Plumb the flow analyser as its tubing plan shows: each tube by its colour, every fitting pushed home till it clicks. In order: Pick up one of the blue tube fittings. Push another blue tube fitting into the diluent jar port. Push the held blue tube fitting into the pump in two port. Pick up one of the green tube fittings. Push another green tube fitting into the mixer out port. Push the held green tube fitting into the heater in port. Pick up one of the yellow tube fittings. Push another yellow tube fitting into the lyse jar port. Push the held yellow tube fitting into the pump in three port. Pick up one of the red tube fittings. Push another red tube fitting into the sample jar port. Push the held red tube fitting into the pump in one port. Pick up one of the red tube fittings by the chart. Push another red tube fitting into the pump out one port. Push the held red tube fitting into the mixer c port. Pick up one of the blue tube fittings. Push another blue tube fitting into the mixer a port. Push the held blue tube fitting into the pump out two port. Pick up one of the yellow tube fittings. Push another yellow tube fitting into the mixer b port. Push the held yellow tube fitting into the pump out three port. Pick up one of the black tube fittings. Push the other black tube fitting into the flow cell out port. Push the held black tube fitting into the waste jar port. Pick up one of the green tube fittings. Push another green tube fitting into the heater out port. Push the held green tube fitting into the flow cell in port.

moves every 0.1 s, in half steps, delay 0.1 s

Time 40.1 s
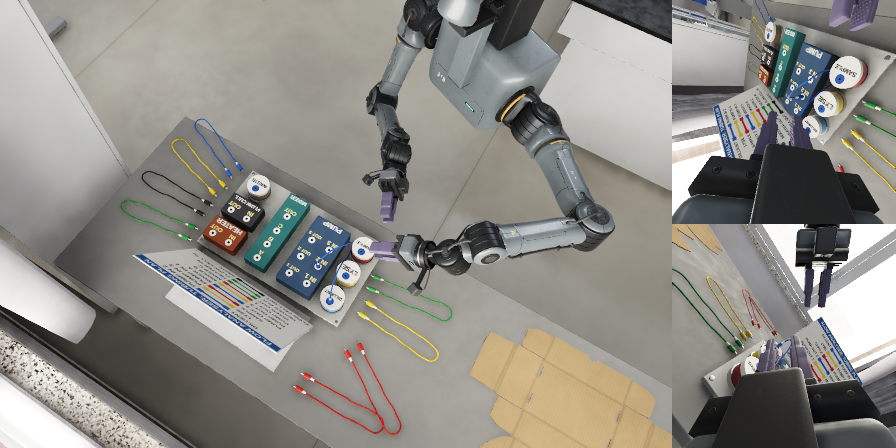C564 R549831413482500402466406506020e552874546 L540817383424558530549581467021e666785391

R535506481505500530500 L552556490439548524500
R533506481505500528500 L544562492439546524500
R529506483505502524500 L534568495439546524500
R523510483503502520500 L526572495439546524500
R517512485503500514500 L522580495441546524500
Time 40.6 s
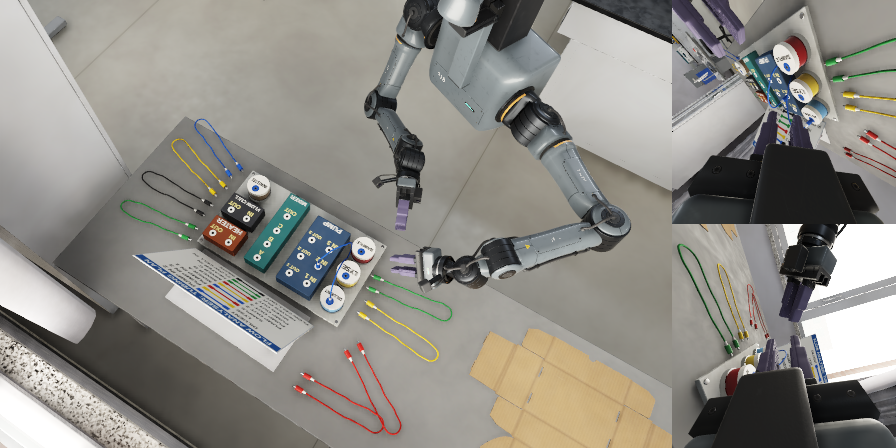C564 R558833408482500402492400501020e551872540 L552834381424558530504551414021e676791393

R512512488502500510500 L522588495443544524500
R510510492500500506500 L520586497451536520500
R506510494500500504500 L518578497461528516500
R502506496 L514560497474520511500
L510542498484512507500
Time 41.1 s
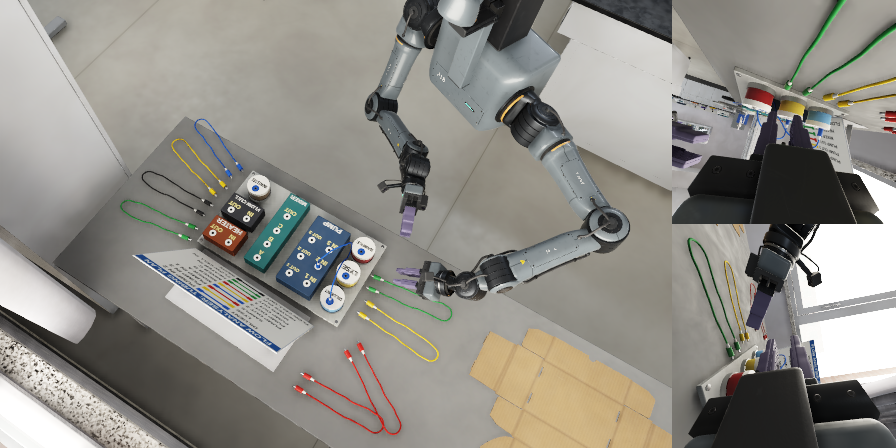C564 R561836405482500402500400500020e552871539 L558856380424557530467505406021e678796393

L504520498492506502500
hold
L500502500
hold
L498500500
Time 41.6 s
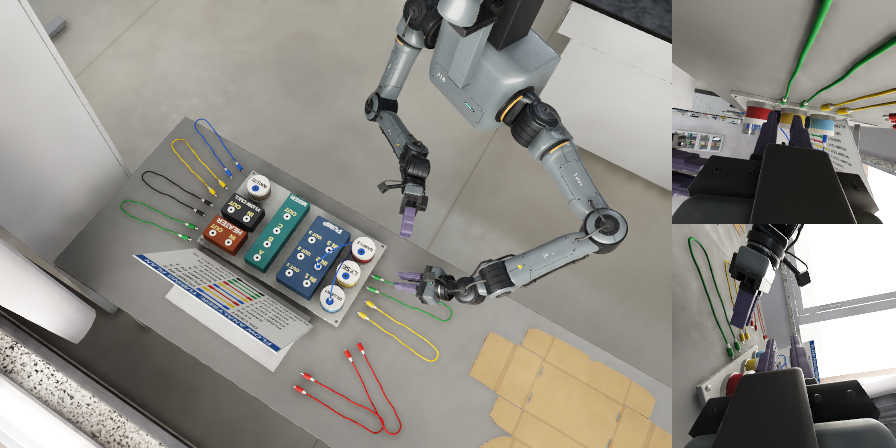C564 R561836405482500402500400500020e552871539 L558860380424557530463500407021e677796393

L490502504
L478508509
R500500500 L465514515e468492491
L453518520500502500500
L455520518
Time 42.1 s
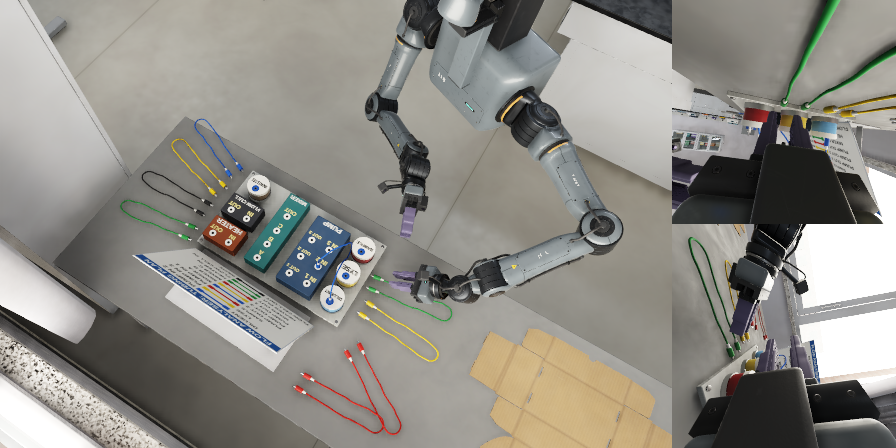C564 R561836405482500402500400500020e552871539 L552863382424558531462500407021e670795391

L463524515
L476522509
L488520504
L496516502
L500508500
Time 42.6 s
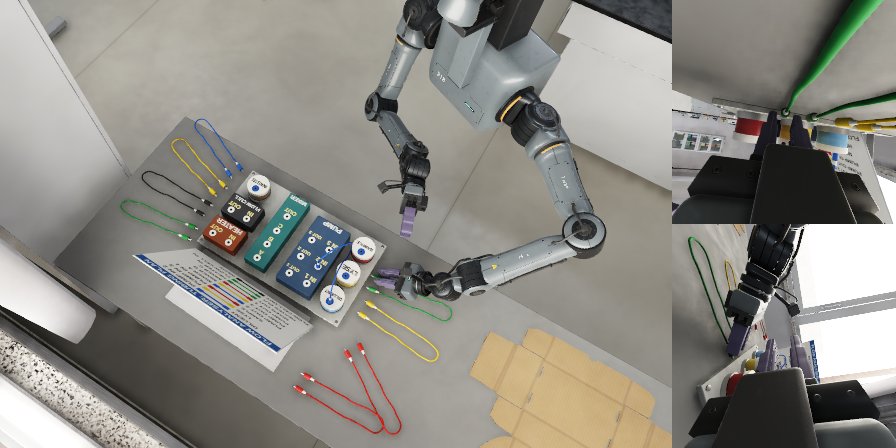C564 R561836405482500402500400500020e552871539 L545869385425558531462500408021e664796389

hold
hold
L500500500500500500479
hold
hold
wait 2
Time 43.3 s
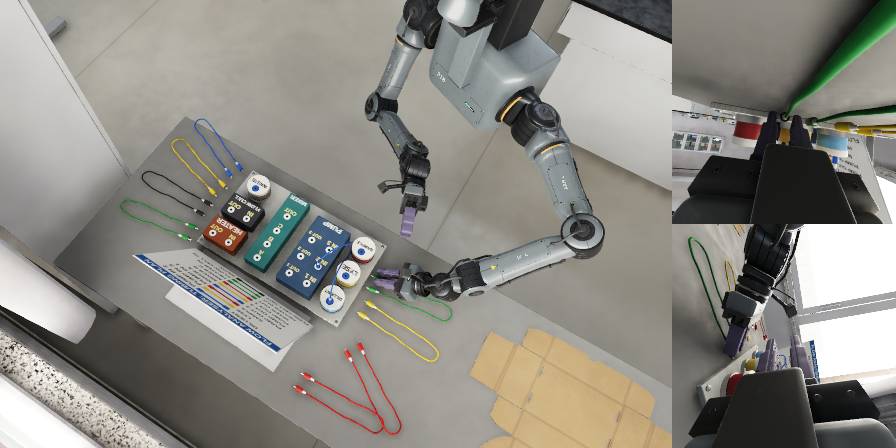C564 R561836405482500402500400500020e552871539 L545869385424558531462500408013e664796389

hold
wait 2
L500494500
L500480500
L504460502500498500500
L512442506500494500500
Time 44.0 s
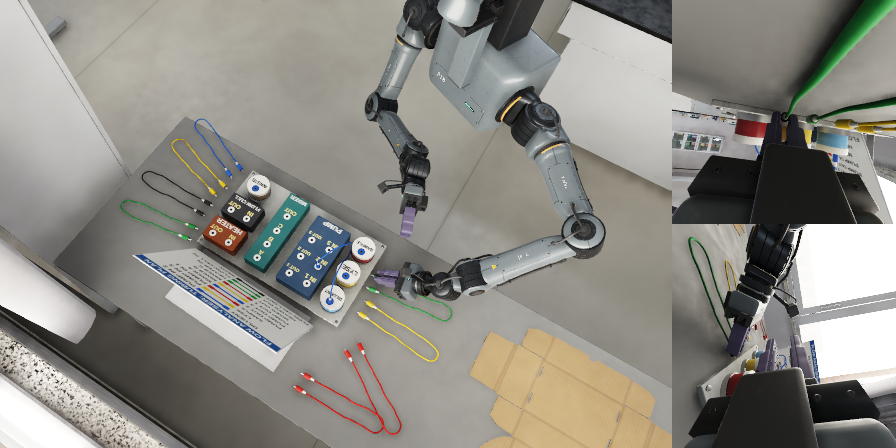C564 R561836405482500402500400500020e552871539 L545866385424558531462500407011e666795390

L526434511500492500500
L539432519500490500500
L549436524500488500500
L553436526502486500500
L553438526502488500500
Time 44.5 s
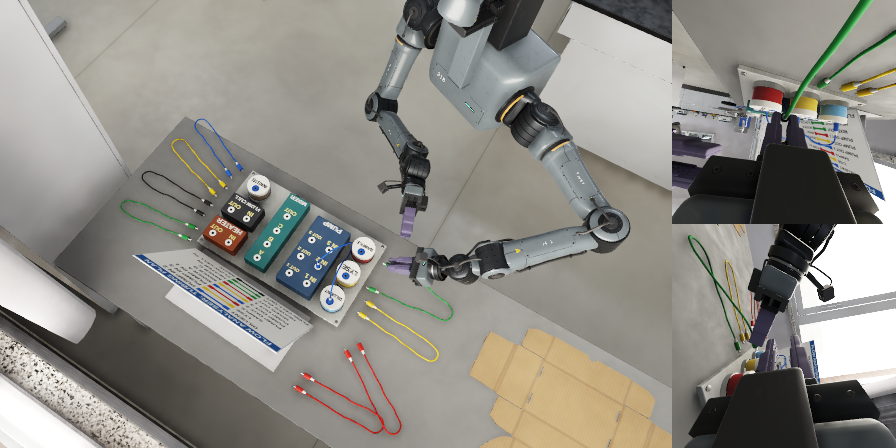C564 R561836405482500402500400500020e552871539 L555848390421557523472500404011e684796396

L551442526500488500500
L543452520500490500500
L529466515500494498500
L514480507500496500500
L504492502500498500500
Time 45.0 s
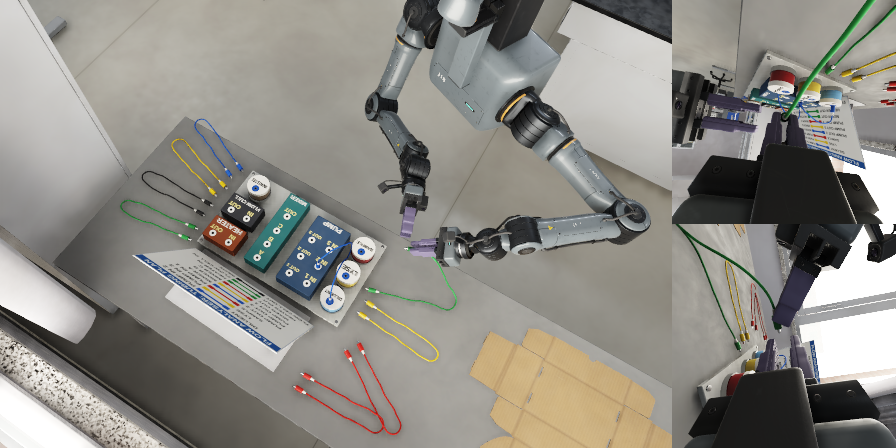C564 R561836405482500402500400500020e552871539 L566835395420557515481500402011e696800402

hold
L500500500
hold
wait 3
R500500492
R497500484
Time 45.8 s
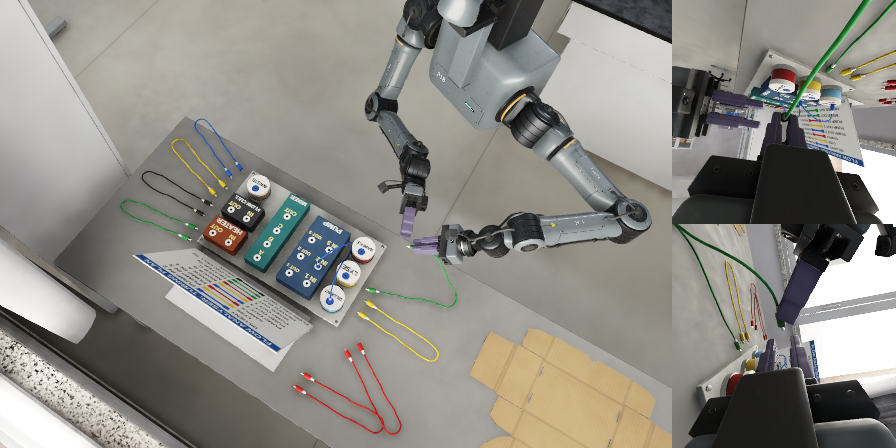C564 R561836405482500402500400500020e552871538 L566835395420558515482500402011e696800403

R495500474
R493500468
R493500470
R495500474
R497500482
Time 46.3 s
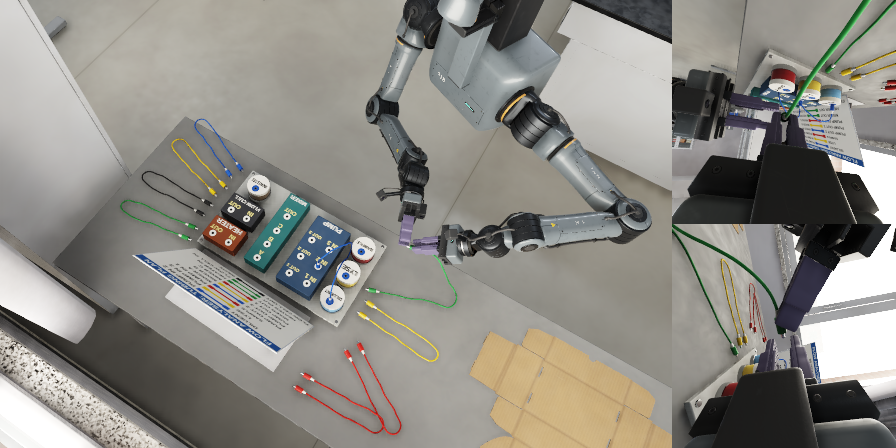C564 R560836397482500402500400500020e552868533 L566835395420558515482500402011e696800403

R498500488
hold
hold
R500500500500500498480
hold
